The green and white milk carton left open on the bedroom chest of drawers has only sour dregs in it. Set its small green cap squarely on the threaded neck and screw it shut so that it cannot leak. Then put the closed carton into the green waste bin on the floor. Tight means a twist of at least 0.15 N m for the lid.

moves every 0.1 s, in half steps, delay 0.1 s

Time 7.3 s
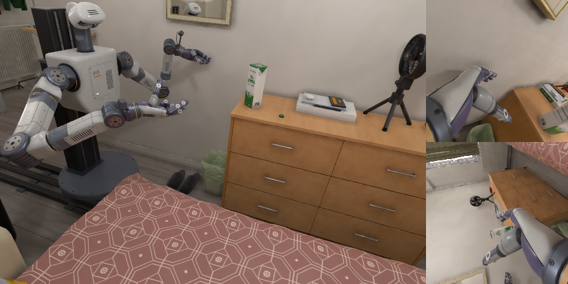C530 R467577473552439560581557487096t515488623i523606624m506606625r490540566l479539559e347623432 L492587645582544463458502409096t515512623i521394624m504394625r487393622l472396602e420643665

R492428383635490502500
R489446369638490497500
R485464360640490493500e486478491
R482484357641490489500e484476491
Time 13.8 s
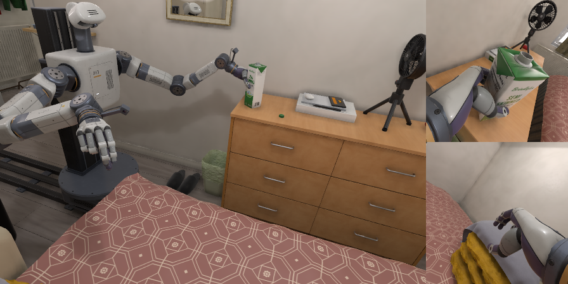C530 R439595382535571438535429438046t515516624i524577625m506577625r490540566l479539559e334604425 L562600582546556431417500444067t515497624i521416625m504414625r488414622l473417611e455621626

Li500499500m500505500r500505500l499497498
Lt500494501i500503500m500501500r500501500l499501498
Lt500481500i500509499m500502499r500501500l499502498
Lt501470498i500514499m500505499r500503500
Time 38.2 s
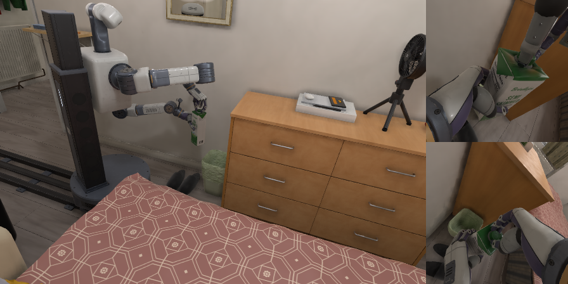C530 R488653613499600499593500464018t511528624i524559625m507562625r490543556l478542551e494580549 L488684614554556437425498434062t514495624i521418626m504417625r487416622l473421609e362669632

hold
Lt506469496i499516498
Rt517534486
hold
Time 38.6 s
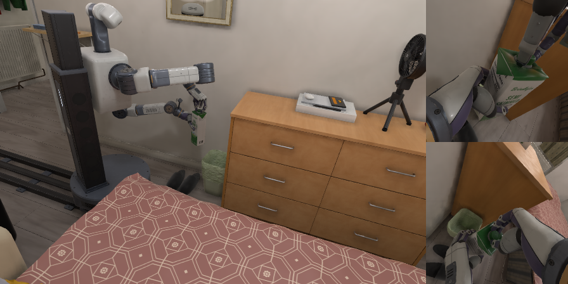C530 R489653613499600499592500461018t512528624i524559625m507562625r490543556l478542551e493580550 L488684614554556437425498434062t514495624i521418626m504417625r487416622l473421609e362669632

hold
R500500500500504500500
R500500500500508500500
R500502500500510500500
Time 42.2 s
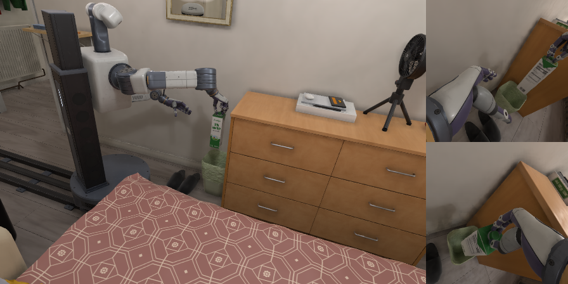C530 R521655613500600499593501538019t515527625i524560626m505561625r490543556l478542550e496580525 L460676647554556437425498433096t515513623i521394624m504394625r487393622l472395602e333662658

R534502500502484499500
R518500500
hold
R500498500
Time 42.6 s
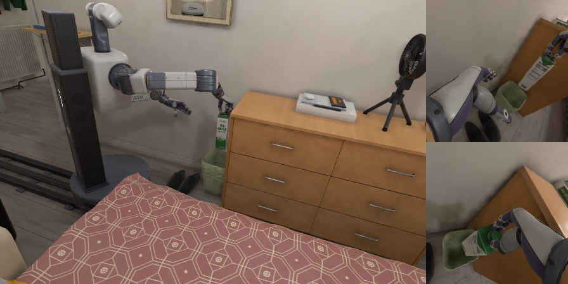C530 R527656613500600500589500547019t515527625i524560626m505561625r490543556l478542550e495581523 L460676647554556437425498433096t515513623i521394624m504394625r487393622l472395602e333662658

hold
hold
R497522503500498500500e501502507
R492550506t500520494
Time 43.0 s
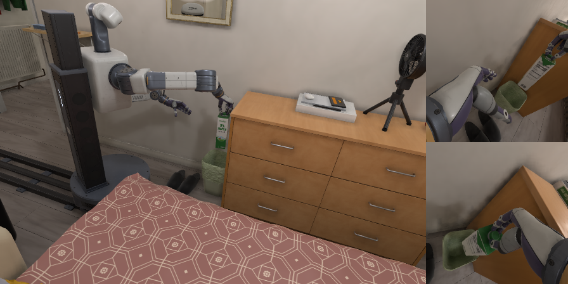C530 R527657613500600500588499547019t515527625i524560626m505561625r490543556l478542550e496581523 L460676647554556437425498433096t515513623i521394624m504394625r487393622l472395602e333662658

R488582507
R489602509500498500500
R492614506e501552533
R497618503e500556537
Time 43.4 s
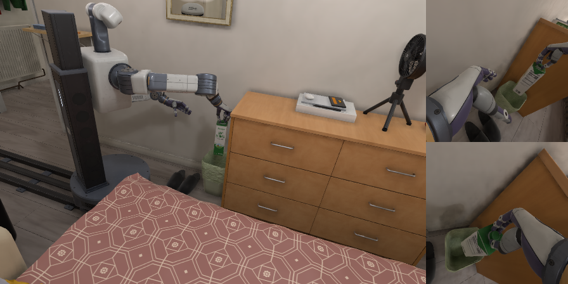C530 R525673615500600500588500548019t513527625i524560626m505562625r490543556l478542550e496587527 L460676647554556438425498433096t515513623i521394624m504394625r487393622l472395602e333662658

R498616501e497560537
R499620498e493570532
R500618500e490572535
R500616500e486574536
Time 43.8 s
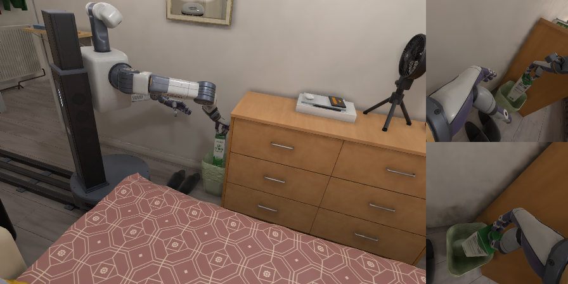C530 R525697615500600500588500548019t513527625i524560626m505562625r490543556l478542550e496599534 L460676647554556437425498433096t515513623i521394624m504394625r487393622l472395602e333662658

R500616500e480576535
R499618498e474580537
R500614500e468580540
R500610500t503520495e462580542
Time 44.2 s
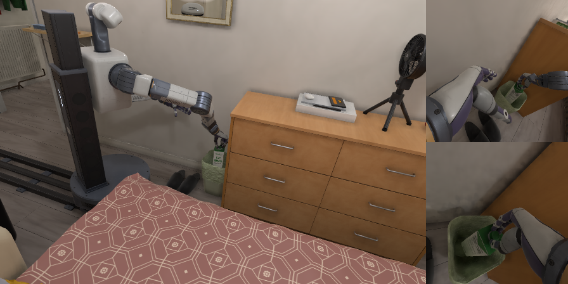C530 R525720615500600500588500548019t513527625i524560626m505562625r490543556l478542550e492614542 L460676647554556438425498433096t515513623i521394624m504394625r487393622l472395602e333662658

R500594500
R500572500
R500550500
R500538500
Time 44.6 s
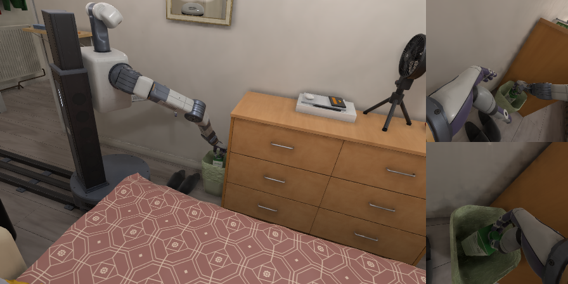C530 R525738615500600500588500548019t514527625i524560626m505562625r490543556l478542550e484628549 L460676647554556438425498433096t515513623i521394624m504394625r487393622l472395602e333662658

R501532502
R501528502
R500516500
R499508498
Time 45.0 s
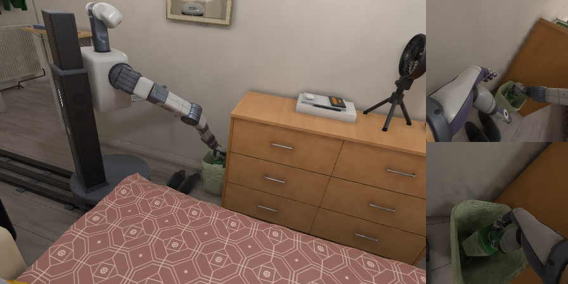C530 R525744615500600500588500548018t514527625i524560625m505561625r490543556l478542550e480634552 L460676647554556437425498433096t515513623i521394624m504394625r487393622l472395602e333662658

hold
hold
hold
Rt502510497i499494498m500495498
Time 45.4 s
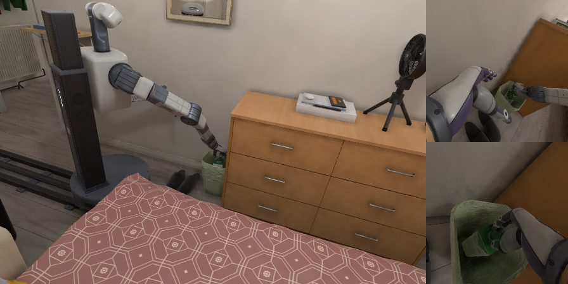C530 R525744615501600500588499548018t514527625i524560625m505561625r490543556l478542550e479635553 L460676647554556437425498433096t515513623i521394624m504394625r487393622l472395602e333662658

Rt500501500i500499500m500499500
Rt500498500i500502500m500502500
Rt500496500i500504500m500504500
Rt501491499i500513499m500511500r500499502l500499501
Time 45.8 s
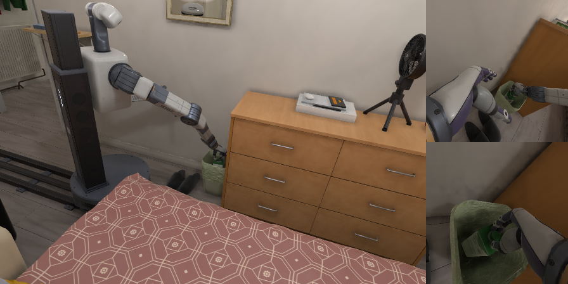C530 R525744615500600500588499548023t513525625i524562626m505564625r490543556l478542550e479635553 L460676647554556437425498433096t515513623i521394624m504394625r487393622l472395602e333662658

Rt501487499i500518499m501516500r500497503l500499503
Rt502488499i500512500m501511500r500498506l501498506
Rm501504500r500499504
Rt501498500i500499500l501500502
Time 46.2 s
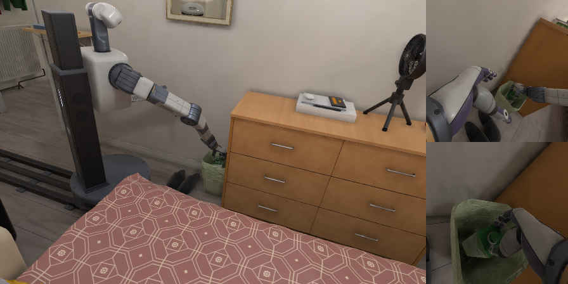C530 R525744615500600500588500548050t515513624i524578625m506578625r490540560l478540555e479635553 L460676647554556437425498433096t515513623i521394624m504394625r487393622l472395602e333662658

Rt500504501r500501504l500500502
R500488500t500492501i500512500m501513501
R499466498m501516500e527466485
R499434498m500512500r500500502l501500502
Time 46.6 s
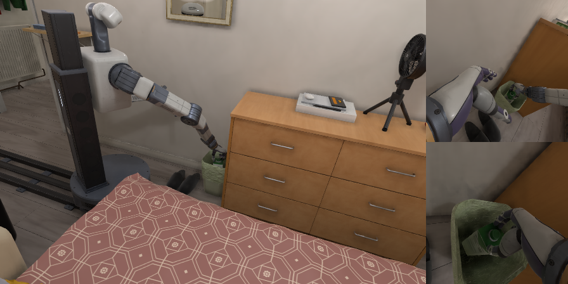C530 R525743615500600500588500548059t515510625i524583625m507584626r490541565l478539557e480635552 L460676647554556437425498433096t515513623i521394624m504394625r487393622l472395602e333662658

R496408495500502497500m500503500r500499501
R487396488505504491500m500498500
R474398475509508479500m500498500e534448422
R462408464512512471500e521466422
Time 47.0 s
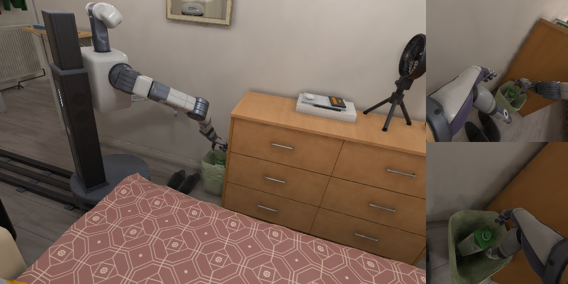C530 R523725613505600502589494546071t515504625i524589625m507590625r490540566l479539559e488623543 L460676647554556437425498433096t515513623i521394624m504394625r487393622l472395602e333662658

R458418462514514467500e510482434
R455426462516514466500e503494445
R456432464515514469500e500500456
R464442470514512473500e499502467
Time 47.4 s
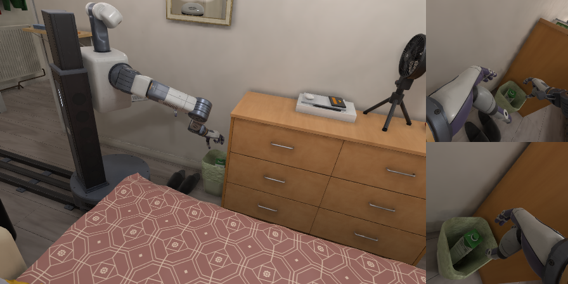C530 R515707605530595511588468535071t515504625i524589625m507590625r490540566l479539559e491618527 L460676647554556437425498434096t515513623i521394624m504394625r487393622l472395602e333662658

R475458477509510479500e497504481
R486478486505506488500e498504491
R492492494
hold
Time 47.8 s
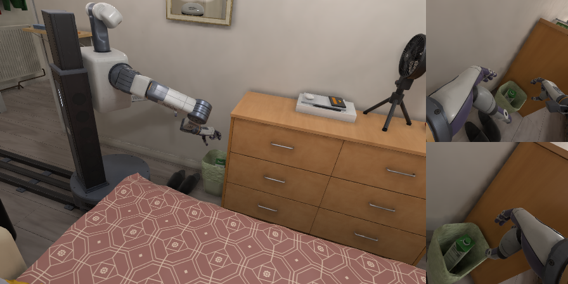C530 R512701602540591514586458529071t515504625i524589625m507590625r490540566l479539559e491618524 L460676647554556437425498433096t515513623i521394624m504394625r487393622l472395602e333662658

hold
hold
hold
hold
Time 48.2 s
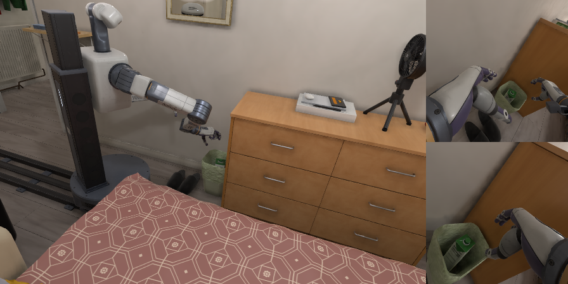C530 R511701602540591514586458529071t515504625i524589625m507590625r490540566l479539559e491619524 L460676647554556437425498433096t515513623i521394624m504394625r487393622l472395602e333662658

hold
hold
hold
hold
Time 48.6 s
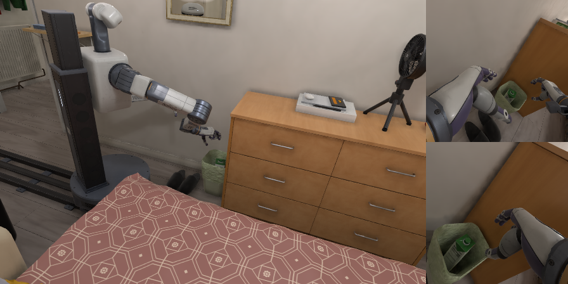C530 R511701602540591514586458529071t515504625i524589625m507590625r490540566l479539559e491619524 L460676647554556437425498433096t515513623i521394624m504394625r487393622l472395602e333662658

hold
hold
hold
hold
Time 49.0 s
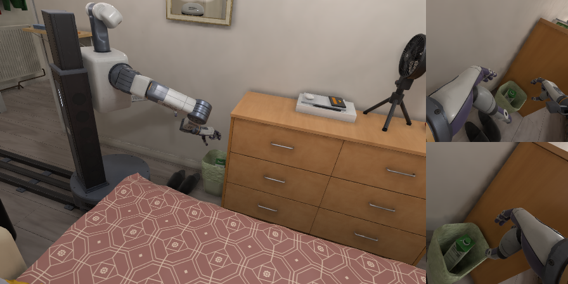C530 R511701602540591514586458529071t515504625i524589625m507590625r490540566l479539559e491619524 L460676647554556437425498433096t515513623i521394624m504394625r487393622l472395602e333662658

done
